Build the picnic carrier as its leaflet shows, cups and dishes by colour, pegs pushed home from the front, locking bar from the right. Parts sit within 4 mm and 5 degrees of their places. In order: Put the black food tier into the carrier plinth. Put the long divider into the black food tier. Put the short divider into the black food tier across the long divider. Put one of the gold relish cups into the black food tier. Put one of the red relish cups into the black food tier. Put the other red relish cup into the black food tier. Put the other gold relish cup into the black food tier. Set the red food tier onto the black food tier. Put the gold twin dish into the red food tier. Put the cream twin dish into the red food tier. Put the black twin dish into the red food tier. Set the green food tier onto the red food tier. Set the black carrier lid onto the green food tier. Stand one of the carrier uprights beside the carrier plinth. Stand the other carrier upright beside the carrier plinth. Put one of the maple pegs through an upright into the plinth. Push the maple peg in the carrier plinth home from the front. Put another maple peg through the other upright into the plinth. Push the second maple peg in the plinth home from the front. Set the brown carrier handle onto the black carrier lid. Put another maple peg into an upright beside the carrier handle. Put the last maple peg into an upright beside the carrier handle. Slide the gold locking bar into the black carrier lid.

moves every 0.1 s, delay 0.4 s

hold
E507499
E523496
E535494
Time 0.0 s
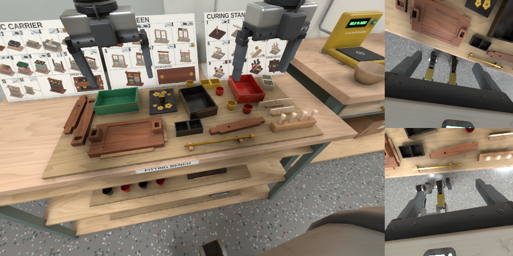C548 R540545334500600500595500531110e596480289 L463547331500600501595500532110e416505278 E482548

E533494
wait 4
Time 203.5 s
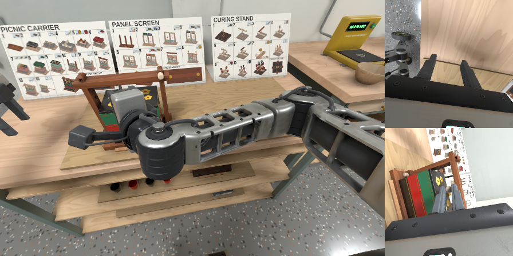C546 R454553324439516578498402519013e557551312 L380579330500600501483499598052e381529257 E490546

R492499510502500500500
R498500509
hold
hold
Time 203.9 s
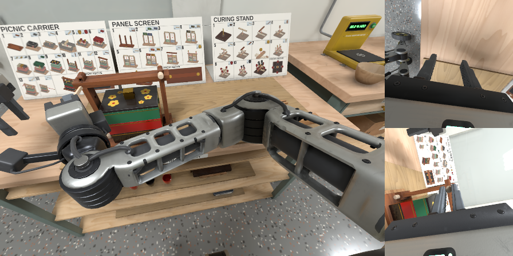C546 R436550320443501582500400501013e533551308 L380578330500600500483500598052e381529257 E490546

hold
R499501503500499502500
R499501506500498503500
R500500507500498503500
R499499507
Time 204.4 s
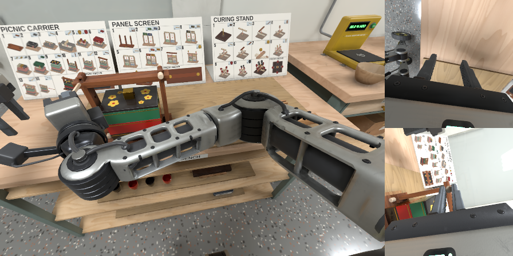C546 R435550323443500582500400500013e532550308 L380578330500600501483499598052e381529257 E490546

R499500506500499501500
R499500505
R499500506
R499500506
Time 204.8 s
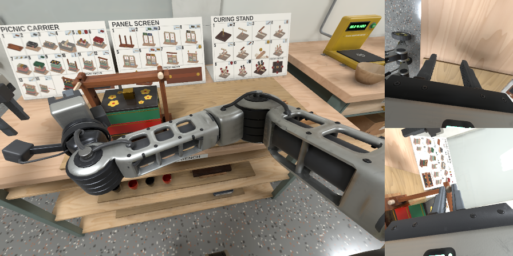C546 R435550325441498581504400500013e534551308 L380578330500600500483500598052e381529257 E490546

R499501506
R499500506
R499500504
hold
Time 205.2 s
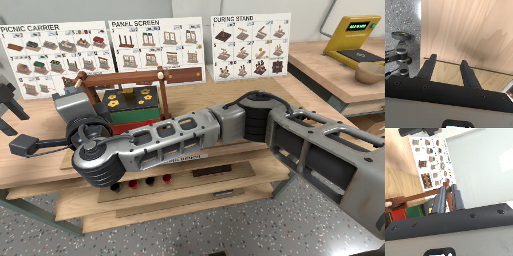C546 R434549328440497580505400500013e535551309 L380578330500600500483499598052e381529257 E490546

hold
hold
R500500503500501500500
R499500507
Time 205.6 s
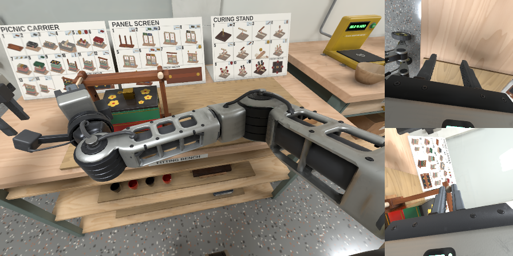C546 R434550330440497580504400500013e535550309 L380578330500600501483499598052e381529257 E490546

R498500510
R498500511
R499500511
R499500509
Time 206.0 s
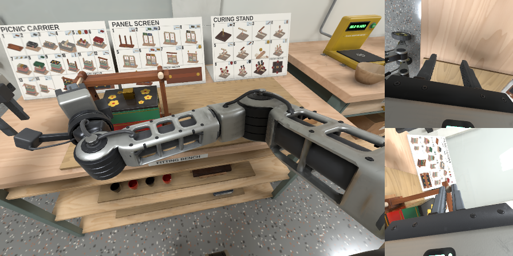C546 R434550331441497581504400500013e535550309 L380578330500600500483500598052e381529257 E490546

R499499505
hold
R500500500501500501500
hold
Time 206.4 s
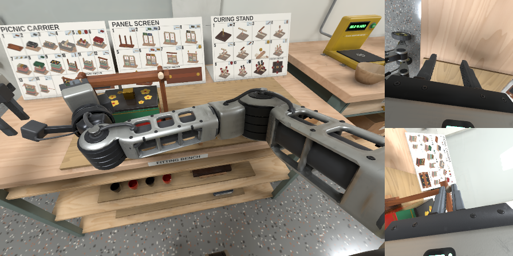C546 R433550336441497581504400500013e535550309 L380578330500600500483500598052e381529257 E490546

R500500500
R500499500500500500514
hold
hold
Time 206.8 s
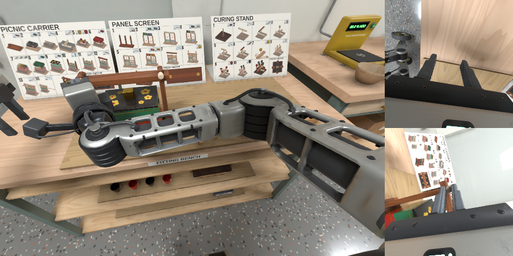C546 R433550336441496581505400499013e535550309 L380578330500600500483500598052e381529257 E490546

hold
R500501499
R502501491e499499500
R503500484e498499500
R502499488
hold
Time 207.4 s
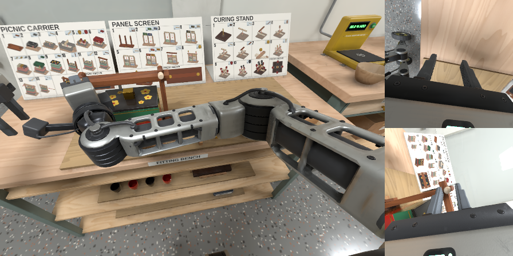C546 R433549336441496581505400499027e535550309 L380578330500600500483500598052e381529257 E490546

R500500500
R500500500500500500473
hold
hold
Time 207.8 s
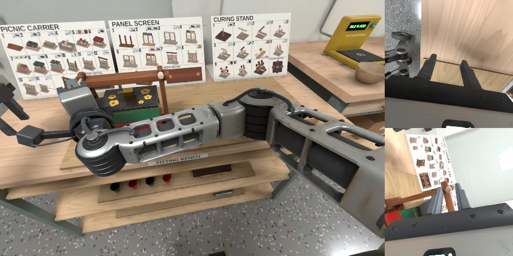C546 R434549332441496581505400499027e535550309 L380578330500600500483500598052e381529257 E490546

hold
R500500501
R499501504
R499502507
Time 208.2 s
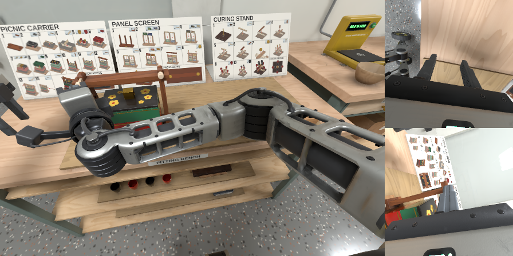C546 R434549332441496581505400499000e535550309 L380578330500600500483499598052e381529257 E490546

R498501508
R498499509
R499498509
R499499507
hold
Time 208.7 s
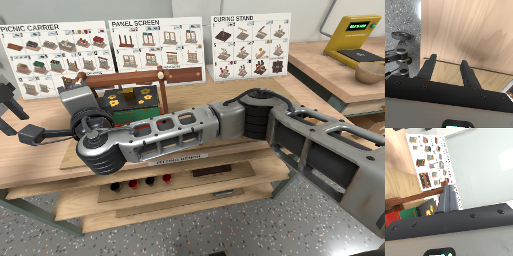C546 R433550333441496581505400499000e535550309 L380578330500600500483500598052e381529257 E490546

R500500499
hold
R500500499
hold
